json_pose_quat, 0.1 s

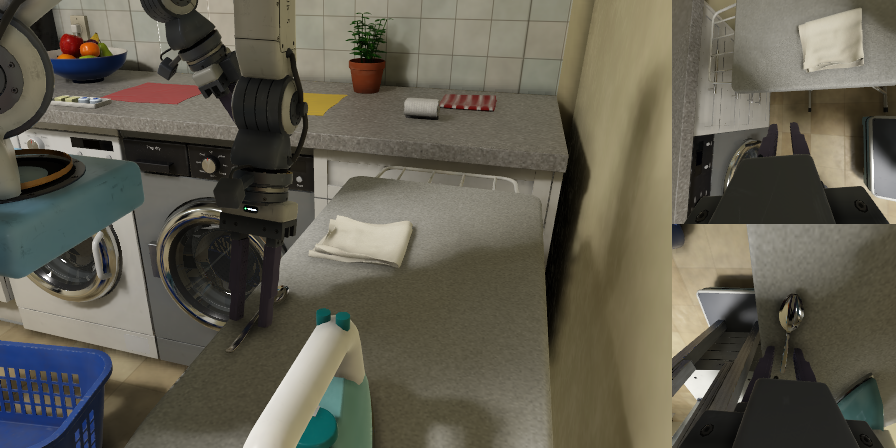R 409 -356 898, -28 2 -96, -7 -100 0, 27. L 729 -218 1019, 30 -36 -88, -96 -11 -27, 18. Camera -81 -620 1272, 86 28 -42, 31 -95 0
{"right": {"position": [0.409, -0.356, 0.898], "rotation": [0.005, -0.990, 0.035, 0.140], "gripper": 0.027}, "left": {"position": [0.729, -0.218, 1.019], "rotation": [0.032, 0.706, -0.665, 0.239], "gripper": 0.018}}

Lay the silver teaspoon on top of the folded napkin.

{"right": {"position": [0.409, -0.356, 0.895], "rotation": [0.005, -0.990, 0.035, 0.139]}, "left": {"rotation": [0.032, 0.706, -0.666, 0.238]}}
